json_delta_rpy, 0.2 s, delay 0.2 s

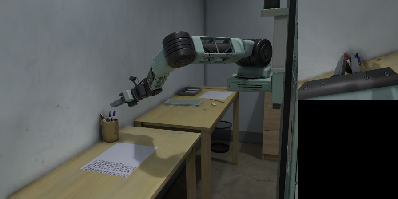R 840 6 176, 90 11 -43, 0 -97 -25, 18. Camera 110 1148 498, 42 -88 -22, -91 -42 -5

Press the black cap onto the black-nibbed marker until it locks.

{"arm": {"position": {"x": -17.9, "y": -3.6, "z": 26.3}, "grip": 0.47}}
